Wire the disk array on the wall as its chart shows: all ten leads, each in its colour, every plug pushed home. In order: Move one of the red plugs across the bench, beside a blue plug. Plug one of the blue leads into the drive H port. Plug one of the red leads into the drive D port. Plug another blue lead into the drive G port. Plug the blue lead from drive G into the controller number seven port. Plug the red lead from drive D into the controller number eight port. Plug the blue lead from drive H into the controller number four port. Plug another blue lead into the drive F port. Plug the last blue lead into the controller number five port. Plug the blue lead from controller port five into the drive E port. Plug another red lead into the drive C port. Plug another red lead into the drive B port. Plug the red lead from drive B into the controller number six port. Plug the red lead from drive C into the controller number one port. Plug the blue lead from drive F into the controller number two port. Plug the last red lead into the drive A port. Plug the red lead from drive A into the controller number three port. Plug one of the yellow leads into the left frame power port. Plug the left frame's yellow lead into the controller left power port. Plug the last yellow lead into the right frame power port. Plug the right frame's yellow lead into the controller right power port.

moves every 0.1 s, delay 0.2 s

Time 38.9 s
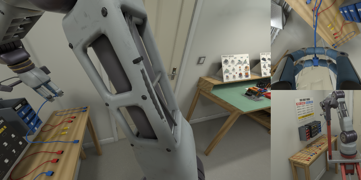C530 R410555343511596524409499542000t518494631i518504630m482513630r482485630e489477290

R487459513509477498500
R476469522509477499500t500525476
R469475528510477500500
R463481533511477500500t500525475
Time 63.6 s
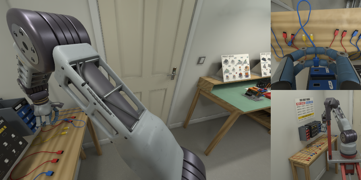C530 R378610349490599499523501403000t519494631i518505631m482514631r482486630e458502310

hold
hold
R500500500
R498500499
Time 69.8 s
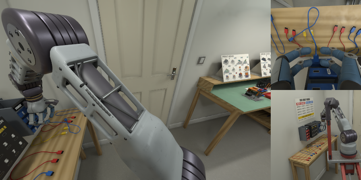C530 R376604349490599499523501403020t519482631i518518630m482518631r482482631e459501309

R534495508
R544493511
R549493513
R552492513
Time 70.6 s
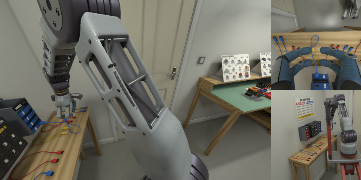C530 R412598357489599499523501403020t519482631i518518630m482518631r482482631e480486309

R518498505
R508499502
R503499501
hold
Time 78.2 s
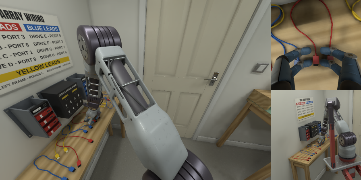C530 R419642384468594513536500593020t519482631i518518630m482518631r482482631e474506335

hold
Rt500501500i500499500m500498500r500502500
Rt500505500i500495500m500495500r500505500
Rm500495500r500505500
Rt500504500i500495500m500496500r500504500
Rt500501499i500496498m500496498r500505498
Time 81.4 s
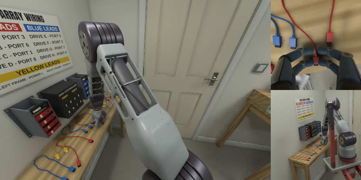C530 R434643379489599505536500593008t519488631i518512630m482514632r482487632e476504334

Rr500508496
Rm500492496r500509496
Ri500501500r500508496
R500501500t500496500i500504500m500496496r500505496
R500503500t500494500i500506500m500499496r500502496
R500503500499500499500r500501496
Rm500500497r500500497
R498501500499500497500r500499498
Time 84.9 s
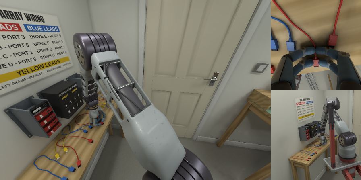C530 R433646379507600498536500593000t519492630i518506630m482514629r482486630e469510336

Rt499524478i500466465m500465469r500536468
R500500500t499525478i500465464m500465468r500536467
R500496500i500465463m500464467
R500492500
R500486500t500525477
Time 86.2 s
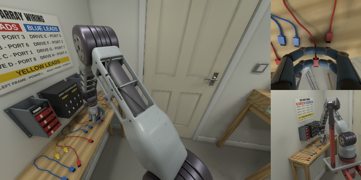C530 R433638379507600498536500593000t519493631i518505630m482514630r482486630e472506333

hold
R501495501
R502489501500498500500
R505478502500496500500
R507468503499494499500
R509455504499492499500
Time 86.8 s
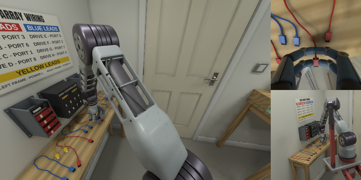C530 R434635379507600498535500594000t518493631i518505630m482514630r482486630e474503331

R510447505499490499500
R511441505500489498500
R510441505500488497500
R509440503499486497500
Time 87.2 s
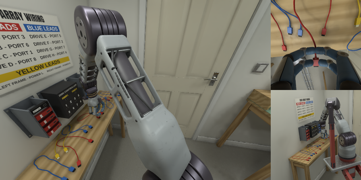C530 R438615381508600498523500597000t518493631i518505630m482514630r482486630e482493325

R508440502499484496500
R506440500500481495500
R504441498500480494500
R503441497501479493500
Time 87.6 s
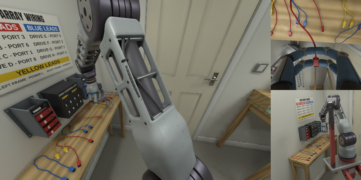C530 R442590382513599500502500600000t518493631i518505630m482514630r482486630e489485316

R503441496501478492500
R503440495502477493500
R503441496502478493500m500463465
R502443493503478494500
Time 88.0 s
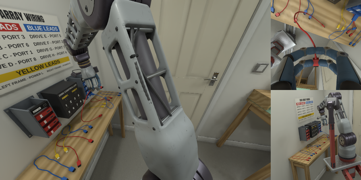C530 R443566381521598507471500596000t518494631i518504630m482514630r482486630e493481309

R500448490503479494500
R497453481503480495500
R491462473502481496500
R486471461501482498500
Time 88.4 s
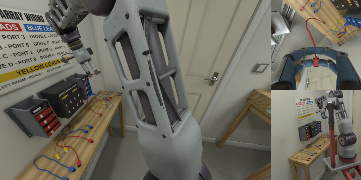C530 R444542378525595518443499582000t518494631i518504630m482514630r482486630e497477300

R482479453501484499500
R479484447500485500500
R477487445500486500500
R476489445499486500500
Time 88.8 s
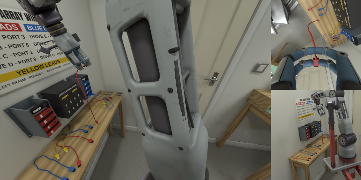C530 R438531361522594526424500565000t518494631i518504630m482514630r482486630e502473289

R477492445499487500500
R477496446499489500500
R477500446500490500500
R477503447499491500500
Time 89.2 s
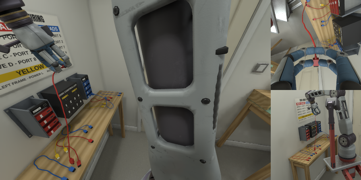C530 R428527339517594530413500549000t518494631i518504630m482514630r482486630e504472282

R477503447499491500500
R476504447499492500500
R477504447499492500500
R477504448499492501500
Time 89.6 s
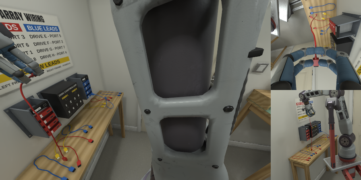C530 R418528317513594532407500537000t517493632i518504630m482514630r482486630e502472278

R477504448499491501500
R478503451500491500500
R480504455500493500500
R484503463499494500500
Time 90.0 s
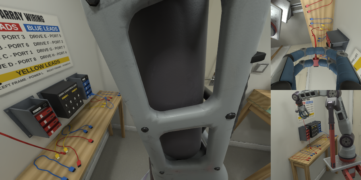C530 R408529295509594533403500526000t517493632i518504630m482514630r482486630e496473273

R488503472499495500500
R493503484
R496503491
hold
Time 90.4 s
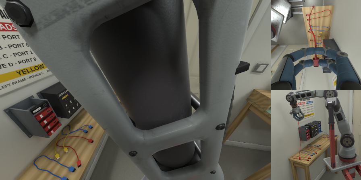C530 R402530281506594534402500518000t518493631i518504630m482514630r482486630e492475270

R500502499
hold
R500502501
R500502501
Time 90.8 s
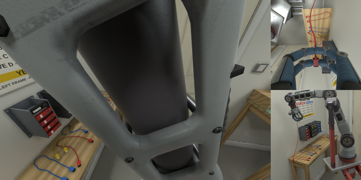C530 R401531280506594534402500518000t517494631i518504630m482514630r482486630e491475269

R500503500500499500500
R500502500
R500502500
R500502500
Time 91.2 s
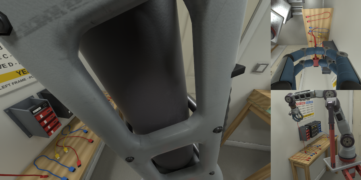C530 R401532280506594534401500517000t517494631i518504630m482514630r482486630e492475269

R500503500
hold
R501503502
R502504507
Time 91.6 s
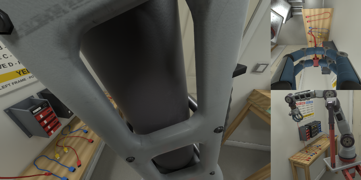C530 R401533280506594534401500517000t517494631i518504630m482514631r482486630e492475269

R503506514
R505508523
R506511530
R508513537
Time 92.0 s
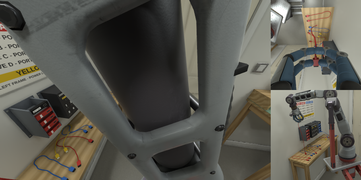C530 R402535284506594534401500517000t517494631i518504630m482514631r482486630e493474271

R509515542
R510515544
R509515542
R506509527
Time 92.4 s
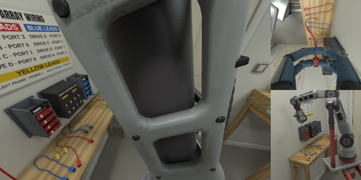C530 R405541299506594533401500517000t517494631i518504630m482514631r482486630e496473275

hold
hold
R500500500
hold
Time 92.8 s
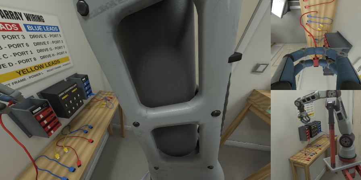C530 R408544308506594533401500517000t517494631i518504630m482514631r482486630e497473277

hold
R504506517
R508513534
R511519541500498500500
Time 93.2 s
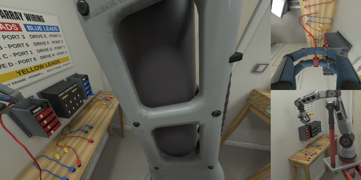C530 R408544309506594534401500517000t517494631i518504630m482514631r482486630e497473277

R512521535500495500500
R514524526499491500500
R515528517497486500500
R517533507496480500500t502524477m500463464
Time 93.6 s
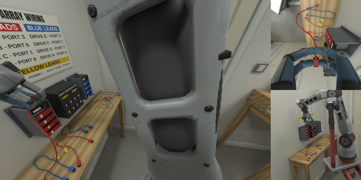C530 R412552324504594533401500513000t517495630i518503630m482514631r482486630e500473281

R519537501495476500500
R521540496495474500500
R517533496495478499500t499524477
R509517497
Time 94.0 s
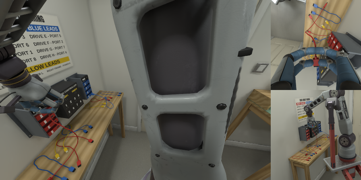C530 R419567327496596527401500483000t520494630i518504630m482514631r482486630e506471281

R501504499499497500500
hold
hold
R500500500
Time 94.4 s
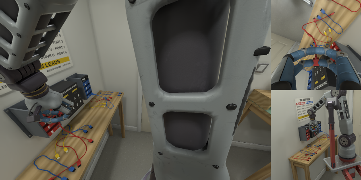C530 R422573325492597523405500469000t518495630i518504630m482514631r482486630e507471281

R503506499499496500500
R512524498497484498500
R519539497495473497500
R520543498495469497500
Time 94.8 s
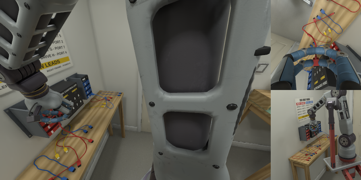C530 R423575325491597522407500464000t518495630i518504630m482514631r482486630e507471281

R516539500496469497500
R511534505496469497500
R506529510497468496500r500537465
R499525515498467496500
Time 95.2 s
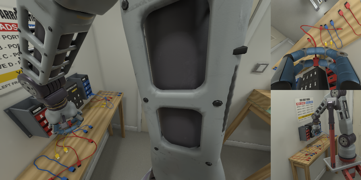C530 R430592324489599511430500428000t518495630i518504630m482514631r482486630e503472285

R490522518498469497500
R479519520498474498500
R471517519499481498500
R464515517500489499500
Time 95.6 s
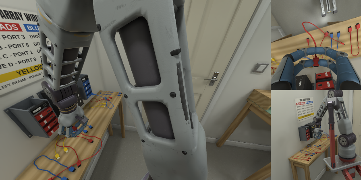C530 R429602331491600502468499405000t518495630i518504630m482514631r482486630e493477294

R463512513501495500500
R468509509501498500500
R475506506
R484503504
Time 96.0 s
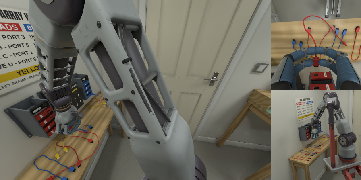C530 R415608337492600501482500402000t518495630i518504630m482514631r482486630e480484300

R491501502
R496500500
hold
hold
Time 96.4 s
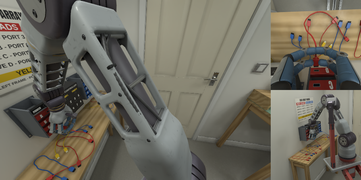C530 R409609338492600501482500402000t518495630i518504630m482514631r482486630e476486302

hold
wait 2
R498500501
R495499501
R494499501
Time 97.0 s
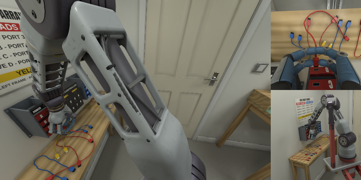C530 R408609338492600501482500402000t518495630i518504630m482514631r482486630e476486302

R494500501
R495500501
R496500501
R496500501
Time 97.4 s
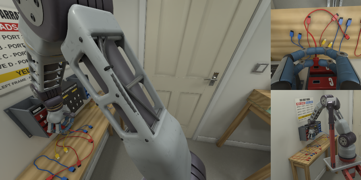C530 R406609339492600501482500402000t518495630i518504630m482514631r482486630e475487302

R496500501
R495500501
R495500501
R493500501
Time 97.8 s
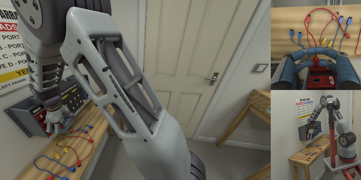C530 R405609339492600501482500402000t518495630i518504630m482514631r482486630e474487302

R492500501
R491500502
R492499502
Rt501524477
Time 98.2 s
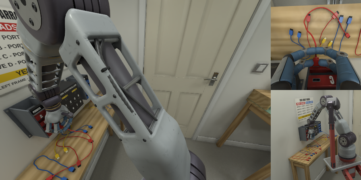C530 R404609339492600501482500402000t518495630i518504630m482514631r482486630e473488303

hold
R496500501
R498500500t499524477
hold
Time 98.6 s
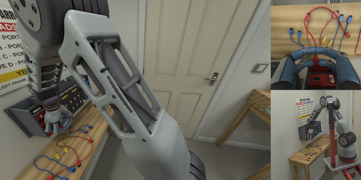C530 R403609339492600501482500402000t520495630i518504630m482514631r482486630e473488303

hold
R500500500
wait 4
Rt499522479i500468466m500465468r500535468
Rt499509490i500483484m500477484r500523484
Rt499494498i500505497m500496496r500504497
Rt499488501i500514501m500504500r500496500
Rm500505500r500495500
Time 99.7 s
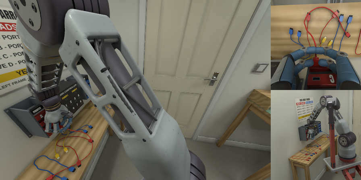C530 R403609339492600501482500402000t519494629i518504629m482514631r482486631e473488302

Rm500505501r500495501
Rr500498500
Ri500502500m500501500
hold
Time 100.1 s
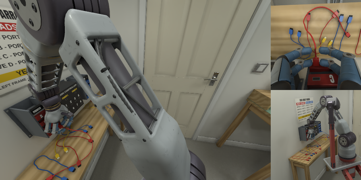C530 R403609339492600501482500402018t519483631i518517631m482518631r482482631e473488302

Rm500499500
hold
R500498500
R500496500
R501493500
R502491500
R504489499
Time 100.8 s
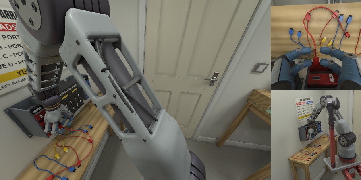C530 R404608339492600501482500402020t519482631i518518631m482518631r482482630e474487302

R504491499
R504493499
R503496500
hold
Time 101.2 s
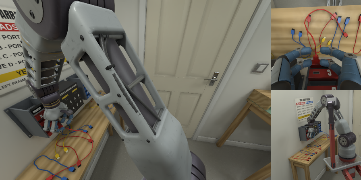C530 R405604339492600501482500402020t519482631i518518631m482518631r482482630e477485301

hold
R500500500
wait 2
R506499500
R513497499500502500500
R524495498500508500500
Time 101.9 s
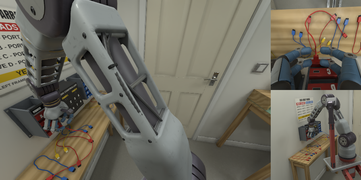C530 R406603339492600501482500402020t519482631i518518631m482518631r482482630e478485301

R531495498500516500500
R535495500499527499500
R535496501499536498500
R533497503498543497500
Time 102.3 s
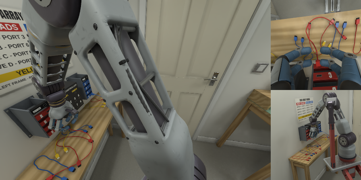C530 R418601338492600503461500408020t519482631i518518631m482518631r482482630e486480298

R529498505498546497500
R524501508497547497500
R521503511496547497500
R517506514495547498500
